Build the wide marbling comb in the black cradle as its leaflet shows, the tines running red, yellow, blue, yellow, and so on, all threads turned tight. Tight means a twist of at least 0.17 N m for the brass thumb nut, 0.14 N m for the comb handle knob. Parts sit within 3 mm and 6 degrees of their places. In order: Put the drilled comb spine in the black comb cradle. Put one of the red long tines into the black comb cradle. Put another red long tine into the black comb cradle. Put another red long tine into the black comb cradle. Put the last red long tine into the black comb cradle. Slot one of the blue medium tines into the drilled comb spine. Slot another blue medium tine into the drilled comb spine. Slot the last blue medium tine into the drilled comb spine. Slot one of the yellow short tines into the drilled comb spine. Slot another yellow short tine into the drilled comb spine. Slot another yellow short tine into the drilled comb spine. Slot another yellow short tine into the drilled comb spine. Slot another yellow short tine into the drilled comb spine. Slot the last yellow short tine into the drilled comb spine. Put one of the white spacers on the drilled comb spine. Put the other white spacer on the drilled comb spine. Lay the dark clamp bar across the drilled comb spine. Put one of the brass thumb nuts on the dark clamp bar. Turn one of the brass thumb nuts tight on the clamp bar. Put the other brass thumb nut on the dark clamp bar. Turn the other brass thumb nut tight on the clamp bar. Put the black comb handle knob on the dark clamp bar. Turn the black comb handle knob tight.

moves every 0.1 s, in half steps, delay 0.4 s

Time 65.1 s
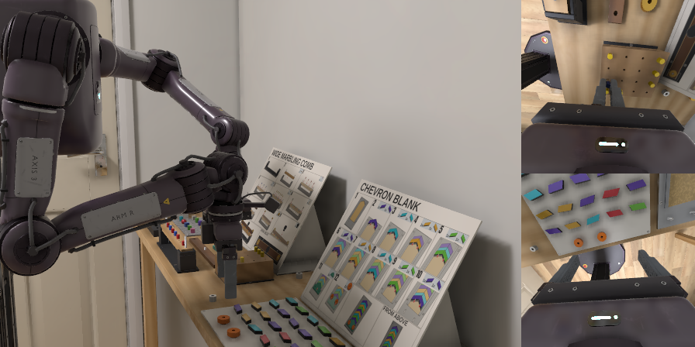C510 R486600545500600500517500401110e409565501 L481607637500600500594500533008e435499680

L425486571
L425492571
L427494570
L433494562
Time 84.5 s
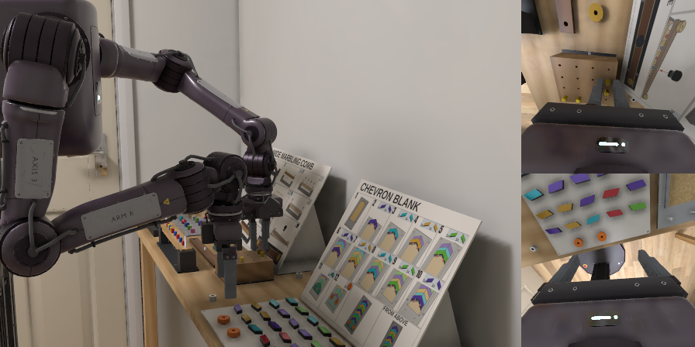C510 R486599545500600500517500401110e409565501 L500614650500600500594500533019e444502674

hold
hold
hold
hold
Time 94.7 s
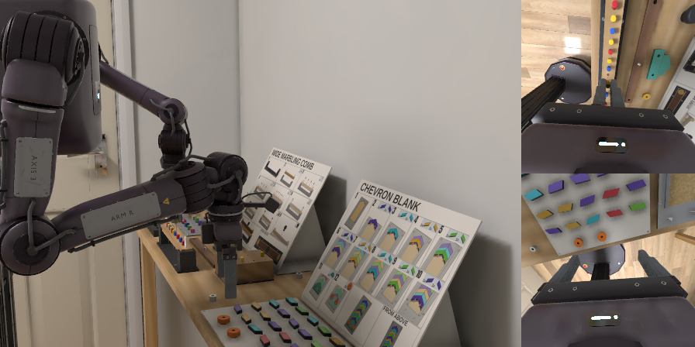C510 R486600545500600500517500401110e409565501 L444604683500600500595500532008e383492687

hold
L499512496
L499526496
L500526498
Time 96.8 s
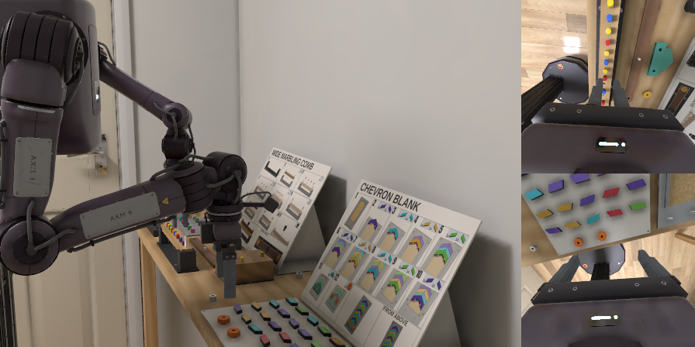C510 R485599545500600500517500401110e409565501 L452603674500600500595500533019e391493689

L570496425
L568498425
L568500425
L563498430
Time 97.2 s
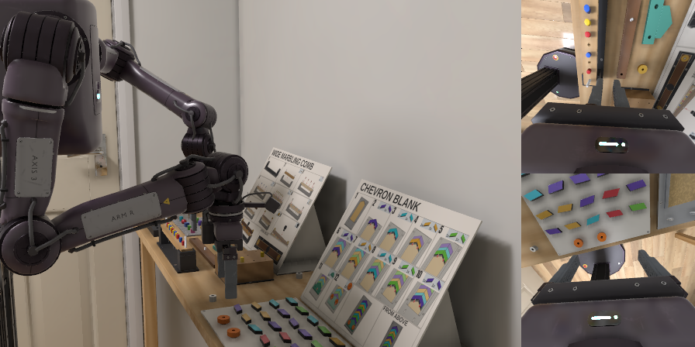C510 R486600545500600500517500401110e409565501 L468603658500600500595500533019e413494688

L556500436500500498500
L543514450
L528528466
L514538482e529518478
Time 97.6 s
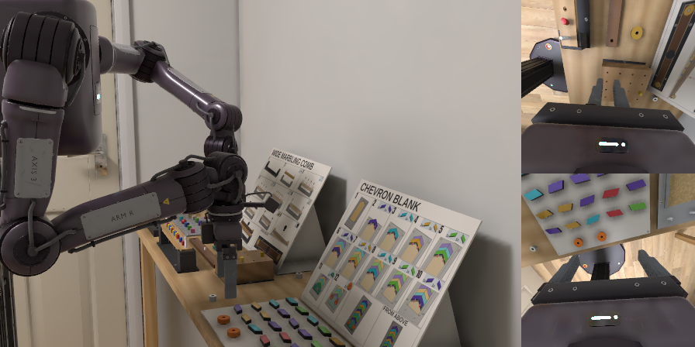C510 R486600545500600500517500401110e409565501 L481603643500600500595500533019e433496681

L503542495e519514485
L500534498
L498522499
hold
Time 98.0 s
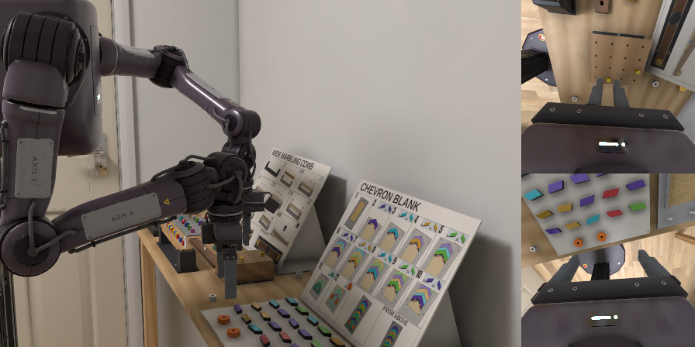C510 R486599545500600500517500401110e409565501 L490609634500600500594500533019e443500675

L500500498
hold
L500498498500500500481
hold
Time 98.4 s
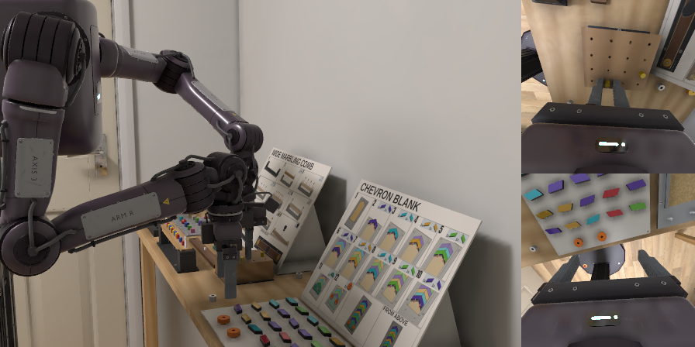C510 R486600545500600500517500401110e409565501 L490614634500600500595500533019e444502674

L498498499
hold
hold
hold
hold
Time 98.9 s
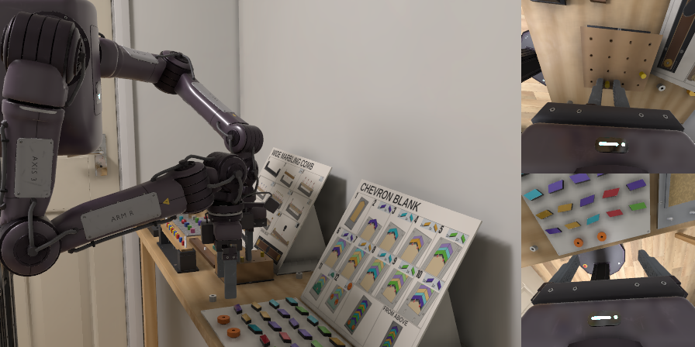C510 R486600545500600500517500401110e409565501 L490614634500600500595500533008e444502674

hold
L500484498
L500464498
L500436498
L495418503
L469434524
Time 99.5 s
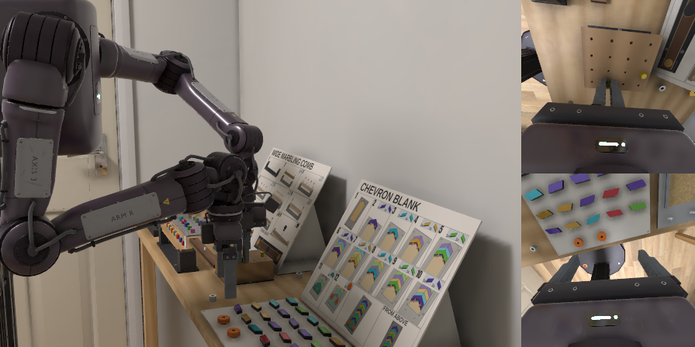C510 R486600545500600500517500401110e409565501 L490612634500600500595500533008e444501674

L439464551
L424482565
L421492570
L423494569
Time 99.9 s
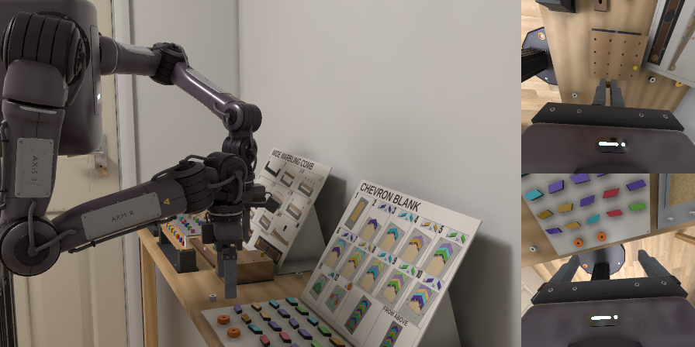C510 R486600545500600500517500401110e409565501 L486598638501600500594499533008e438495679

L424494567
L424494565
L424494565
L431494561
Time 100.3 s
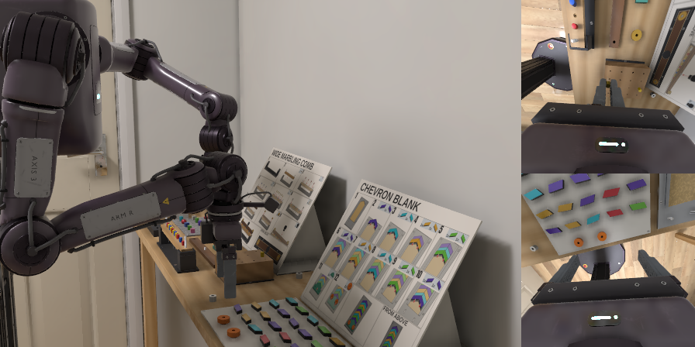C510 R485599545500600500517500401110e409565501 L471596652501600500594500533008e415493688

L441496552
L456502538
L470510526
L481518515
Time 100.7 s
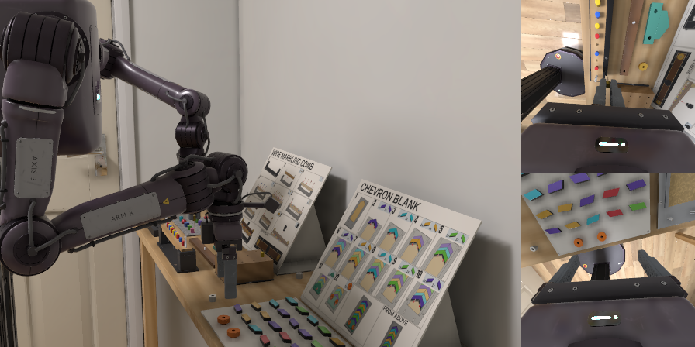C510 R485599545500600500517500401110e409565501 L453595668500600500595500533008e392492689

L490526509
L495530503
L496530499
L498524499
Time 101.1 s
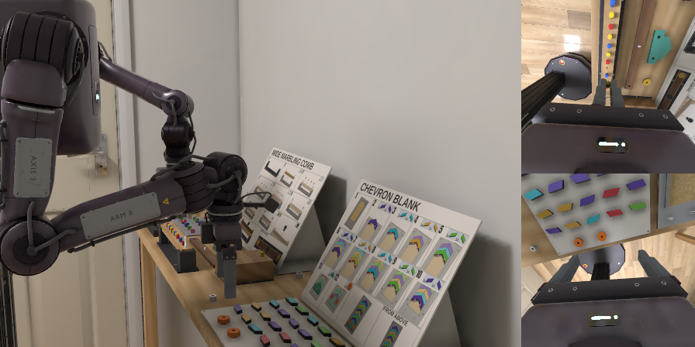C510 R486600545500600500517500401110e409565502 L447599674500600500595500533008e384492688

L499518496
L497510497
hold
hold
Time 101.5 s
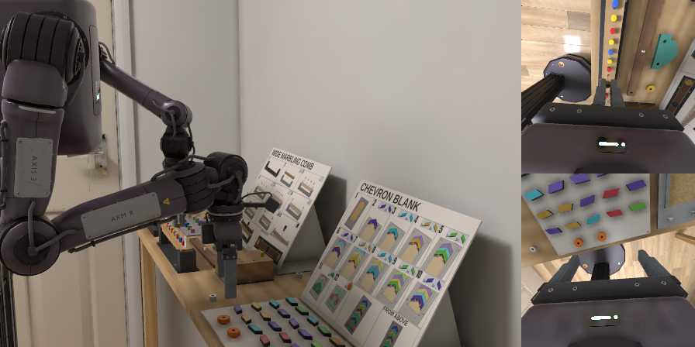C510 R486600545500600500517500401110e409565502 L447604675500600500595500533008e387493688

hold
L498512499
L498524499
L500526498
L500520498500500500512
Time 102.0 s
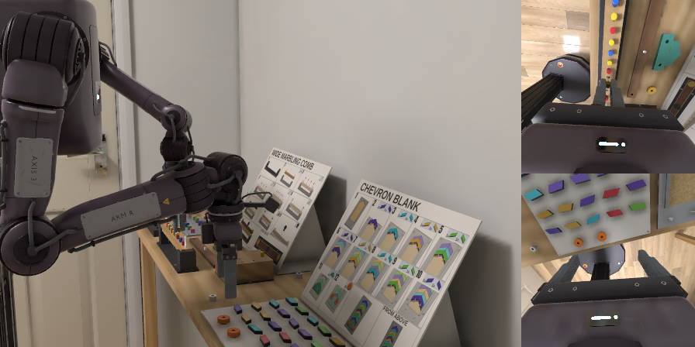C510 R486600545500600500517500401110e409565501 L447606675500600500595500533008e388493688

L499510496
hold
L498498499
hold
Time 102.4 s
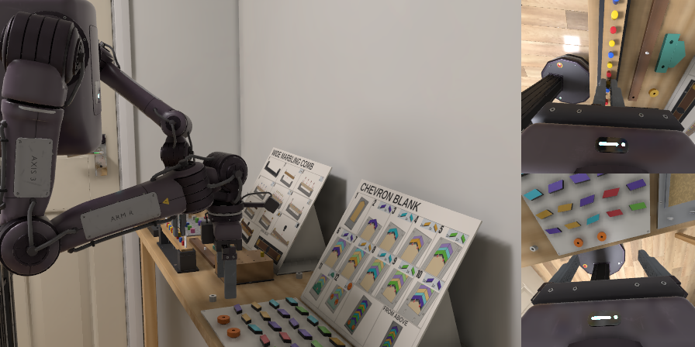C510 R486600545500600500517500401110e409565501 L447611675500600500595500533008e391494689

hold
hold
hold
L500480498
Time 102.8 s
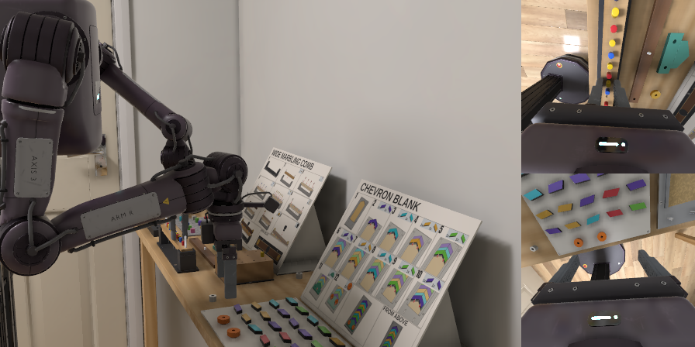C510 R485600545500600500517500401110e409565501 L447612675500600500595500533020e392494689

L505464495
L528458480
L557460465
L581474453
L592490448e607506500
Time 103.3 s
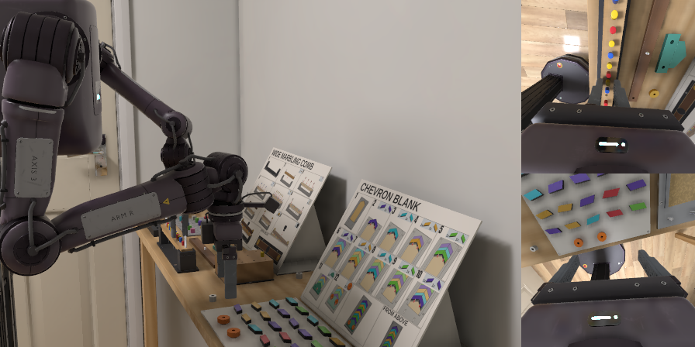C510 R485599545500600500517500401110e409565501 L448607674500600500594500533020e390493688

L596498447e613502492
L594498447
L591498446
L591498446
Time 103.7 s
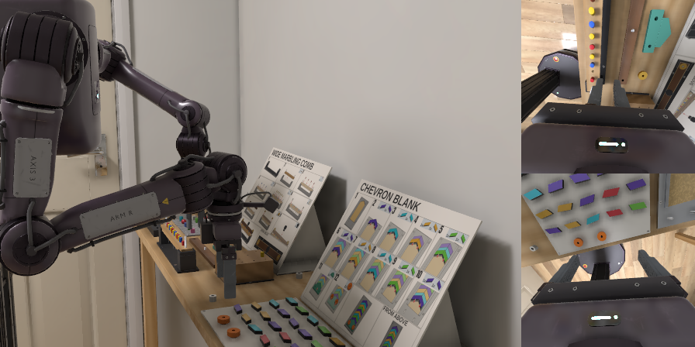C510 R486600545500600500517500401110e409565502 L464603665500600500595500533020e406494689

L590498448
L585500452
L566510460
L546522472
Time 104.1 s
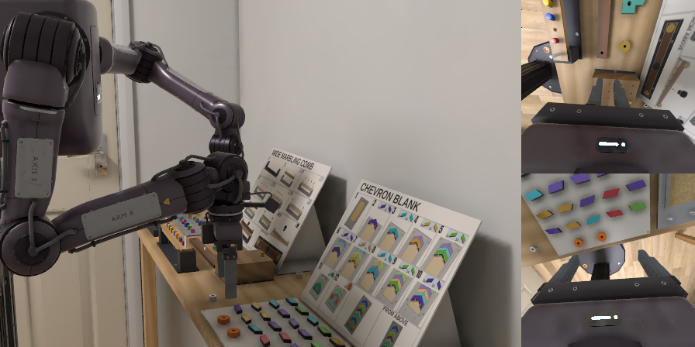C510 R486599545500600500517500401110e409565501 L485603654500600500595500533020e429496683

L525536483
L509544494
L500538500
L500524498e512508489
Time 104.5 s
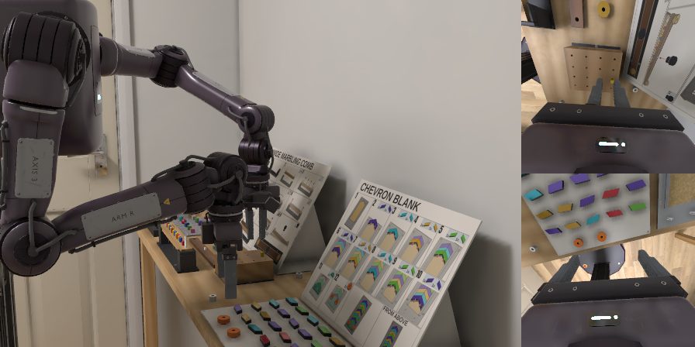C510 R486600545500600500517500401110e409565501 L501606645500600500594500533020e444499675

L498510499
L500500498
hold
L498498499500498500480
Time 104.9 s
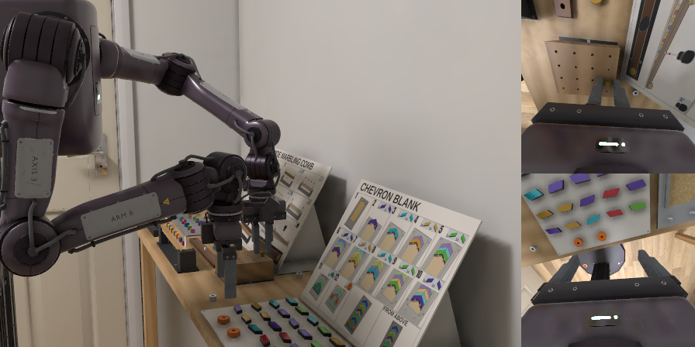C510 R486599545500600500517500401110e409565501 L502614644500600500595500533020e447503672

hold
hold
hold
hold
hold
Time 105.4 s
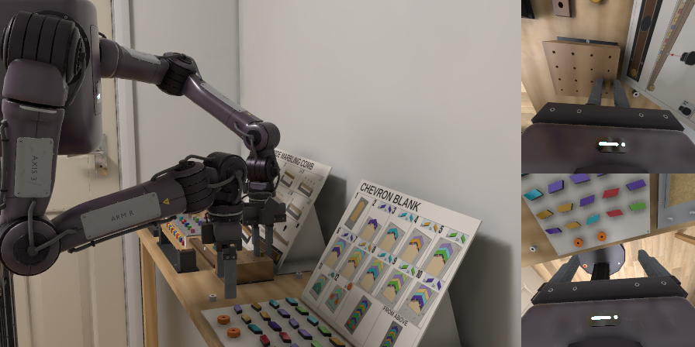C510 R485600545500600500517500401110e409564501 L502614644500600500594500533020e447503671

hold
hold
L500484498
L499464496
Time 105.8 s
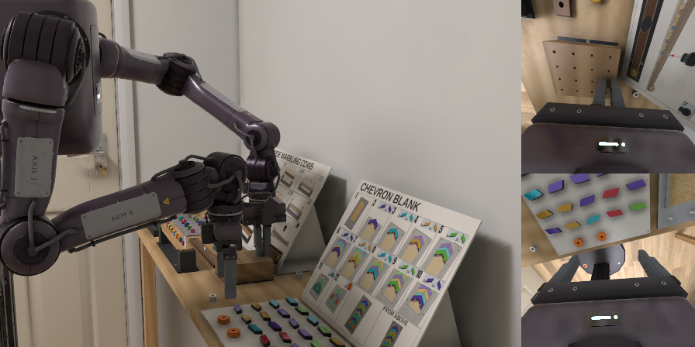C510 R486600545500600500517500401110e409564501 L502614644500600500594500533008e447503671

L499438496
L492422500
L460436512
L428460526
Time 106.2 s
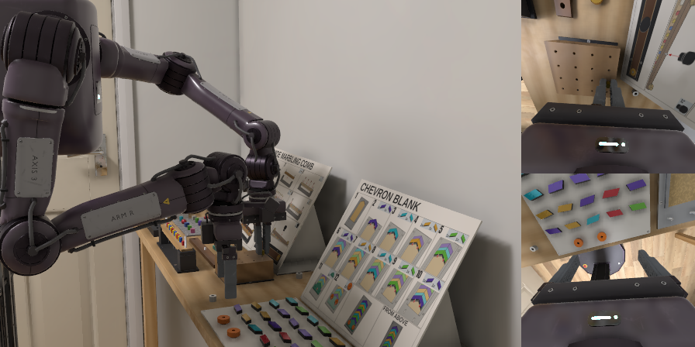C510 R486600545500600500517500401110e409564501 L502609644500600500594500534008e446501672

L412480535
L407490538e419486537
L404494537
L406494534
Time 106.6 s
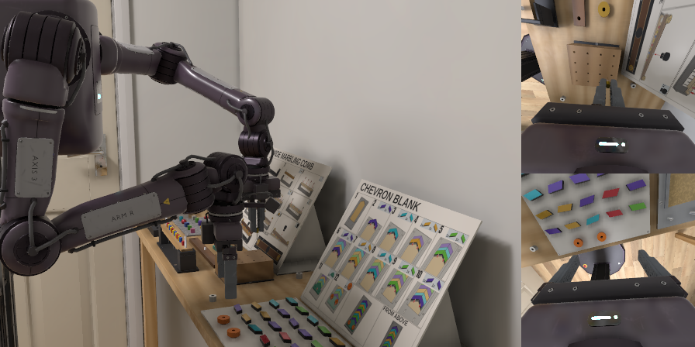C510 R486600545500600500517500401110e409564501 L492597648501600500594499533008e436495680

L406494536
L408494536
L417496531
L428496526
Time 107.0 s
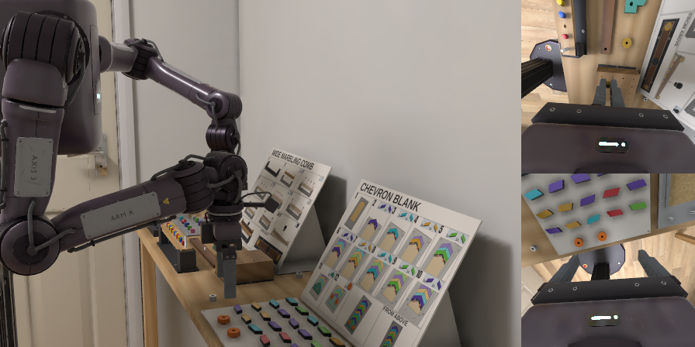C510 R485600545500600500517500401110e409564501 L474596656501600500594499533008e415493688

L447502520
L464510513
L477520508
L488526503
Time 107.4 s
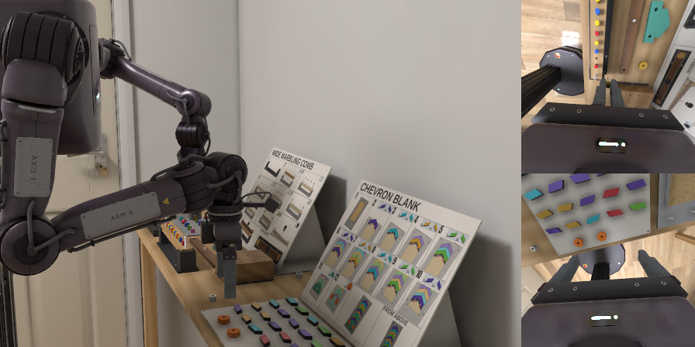C510 R485599545500600500517500401110e409564501 L454595665501600500594500534008e394492689

L494530500
L498530499
L498524499
L498518499
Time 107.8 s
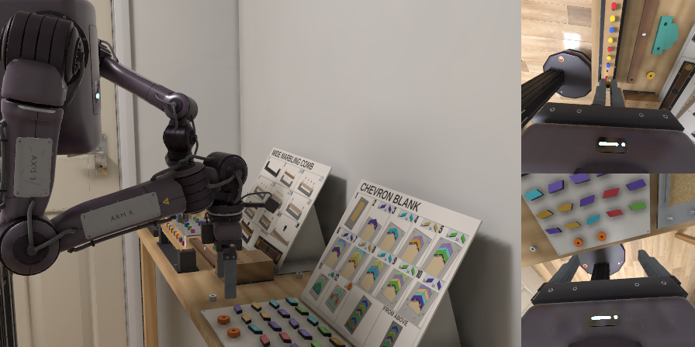C510 R486600545500600500517500401110e409564502 L450601666500600500594500533008e390492689

hold
hold
hold
L499512496
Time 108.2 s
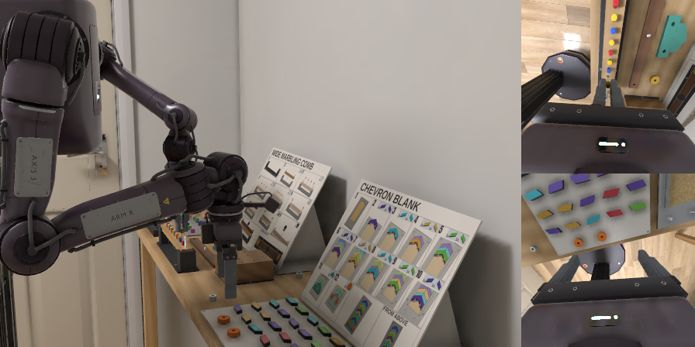C510 R486600545500600500517500401110e409564501 L450606667500600500594500533008e393493689

L499526496
L500528498
L498520499500500500511
L498510499
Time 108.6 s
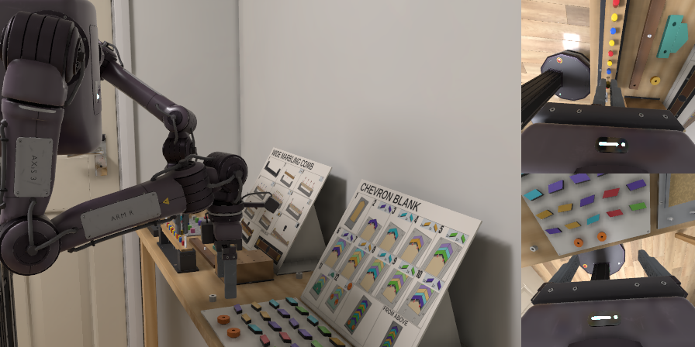C510 R485599545500600500517500401110e409564501 L450607667500600500594500534008e394493689

hold
hold
hold
hold
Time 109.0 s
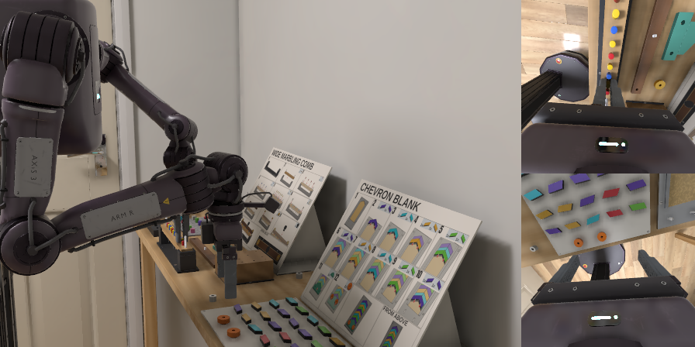C510 R486600545500600500517500401110e409564501 L450612667500600500594500533008e397495689

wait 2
L500480498
L503462495500500500512
L526452481
L551450466
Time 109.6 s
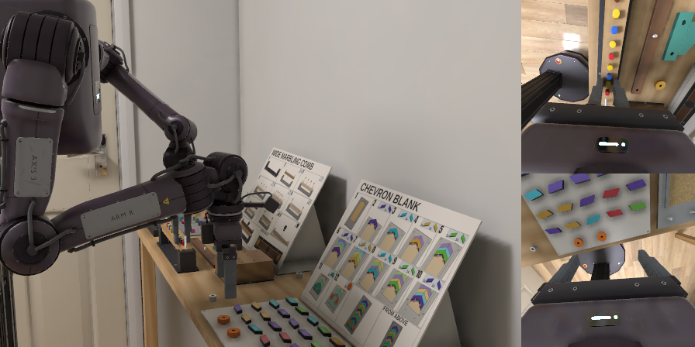C510 R486600545500600500517500401110e409564501 L450612667500600500594500533019e397495689

L575466456e579498503
L590488448
L596498447
L591500444
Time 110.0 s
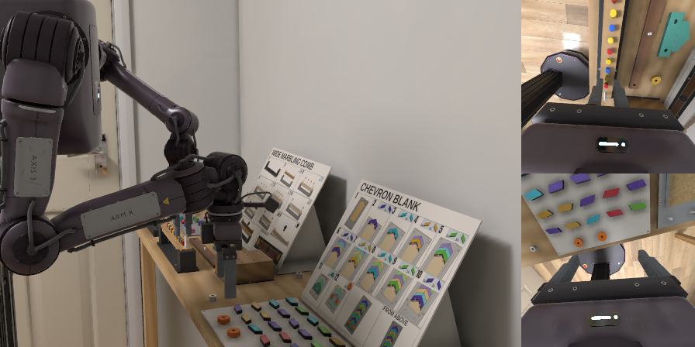C510 R485599545500600500517500401110e409564501 L455603663500600500594500534019e398494689

L591498444
L591496444
L591498444
L592500448e593508443
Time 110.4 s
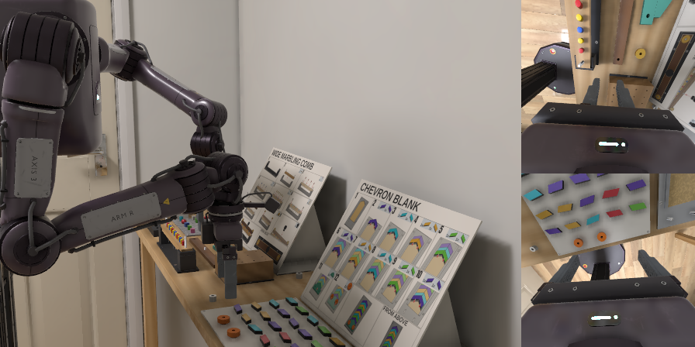C510 R486600545500600500517500401110e409565501 L476602652500600500594500533031e422495686

L596508457502502500500e587508437
L597518469e581514430
L590532489
L582540508500500498500
